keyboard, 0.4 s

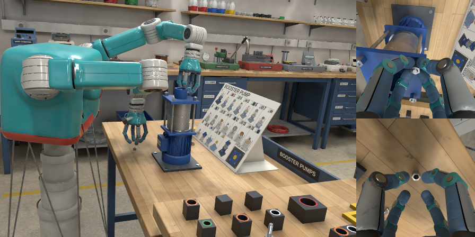R -146 455 1238, 0 100 0, -38 0 93, 28, tips 0 -21 123, 20 0 123, 0 21 123, -20 0 123. L 50 230 1198, -6 99 -14, 37 16 92, 11, tips 0 11 123, 11 0 124, 0 -13 124, -12 0 124. Base. Camera 498, 2 27 96, 100 -7 0

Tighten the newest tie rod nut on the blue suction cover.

L> r1 k1 e13 l2 x11 thumb 0 -10 -7 index -14 0 -11 middle 0 15 -13 ring 14 0 -12
